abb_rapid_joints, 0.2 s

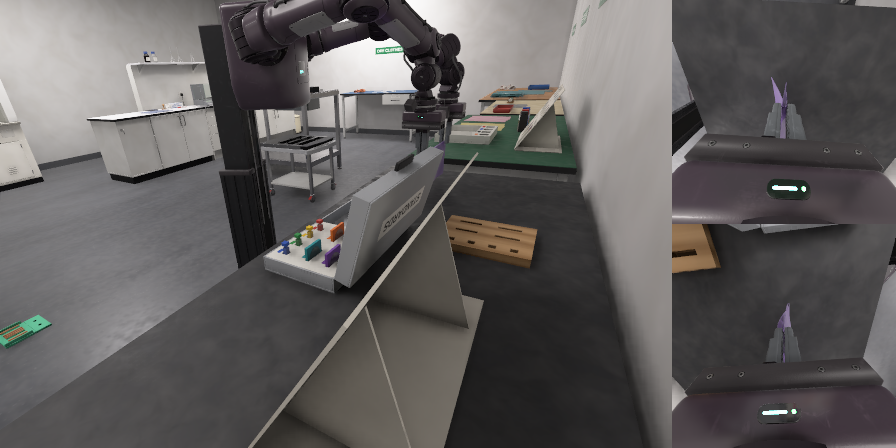R joints 103 25 -114 94 -70 10 93, 498 -109 154, 0 0 -100, -91 42 0, 2. L joints 104 10 -125 66 -65 26 33, 592 96 153, -1 0 -100, 91 -42 -1, 8. Torso joints 793. Base. Camera 397 -1107 388, -15 90 -42, 99 14 -5
T_ROB_R: MoveAbsJ [103.1,25.4,-114.5,94.0,-70.5,10.4,92.7], vmax, fine, tool0;
T_ROB_R: g_MoveTo 2.4;
T_ROB_L: MoveAbsJ [103.8,9.6,-125.3,65.7,-64.9,25.7,32.9], vmax, fine, tool0;
T_ROB_L: g_MoveTo 8.1;
Set_torso [792.8];
Set_base [0.0,0.0,0.0];

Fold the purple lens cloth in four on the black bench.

T_ROB_R: MoveAbsJ [102.0,25.6,-114.1,96.3,-70.0,8.3,95.3], vmax, fine, tool0;
T_ROB_R: g_MoveTo 5.4;
T_ROB_L: MoveAbsJ [103.5,11.9,-124.8,69.8,-63.9,22.4,34.1], vmax, fine, tool0;
T_ROB_L: g_MoveTo 5.3;
Set_base [0.1,-0.2,0.0];
